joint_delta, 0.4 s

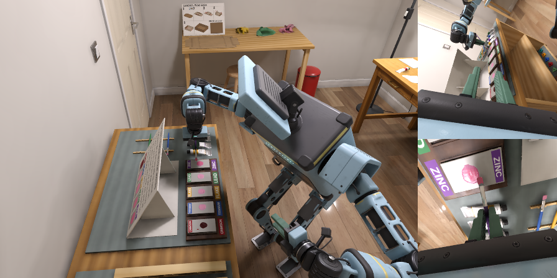R joints 138 70 -90 131 -80 106 0, 383 -336 96, -9 -16 -98, 87 -49 0, 8. L joints 70 72 -24 114 -29 71 -149, 416 231 192, -13 -97 -21, -12 22 -97, 28. Torso joints 258. Base. Camera 888 565 972, -42 -65 -63, -83 55 -1

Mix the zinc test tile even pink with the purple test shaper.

R523495481474501501478499 L501500500500500500501500 B500500500
